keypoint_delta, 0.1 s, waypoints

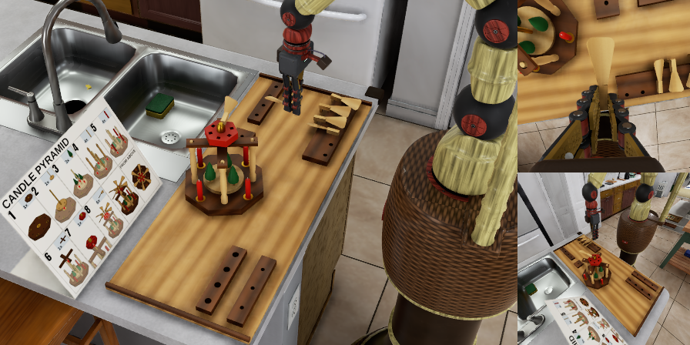R 92 1154 1418, 1 100 1, 52 -1 85, 11. Base. Camera 1385, 0 70 71, 100 0 0

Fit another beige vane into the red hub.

R432469477504500509494500489 B500500500
